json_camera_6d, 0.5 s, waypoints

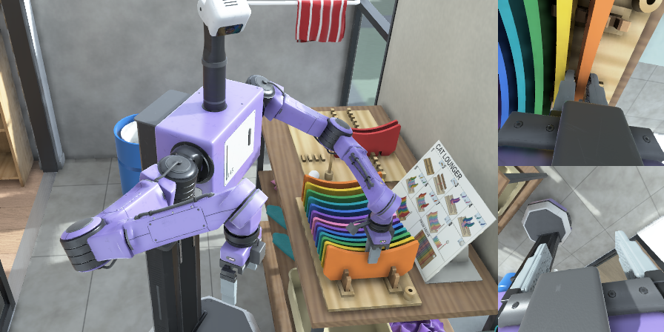R -19 237 1078, -3 81 59, -41 52 -75, 94. L 368 271 1564, -4 81 59, 11 59 -80, 20. Base. Camera 1244, 4 -81 -59
{"right": {"position": [-0.019, 0.237, 1.078], "rotation": [0.913, 0.264, -0.312, -0.407, 0.524, -0.748], "gripper": 0.094}, "left": {"position": [0.368, 0.271, 1.564], "rotation": [0.993, -0.037, 0.114, 0.114, 0.586, -0.802], "gripper": 0.020}, "base": [0.000, 0.000, 0.000]}

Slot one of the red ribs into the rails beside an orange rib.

{"right": {"position": [-0.019, 0.237, 1.078], "rotation": [0.913, 0.264, -0.312, -0.407, 0.524, -0.748], "gripper": 0.094}, "left": {"position": [0.373, 0.177, 1.548], "rotation": [0.993, -0.037, 0.114, 0.114, 0.586, -0.803], "gripper": 0.020}, "base": [0.000, 0.000, 0.000]}
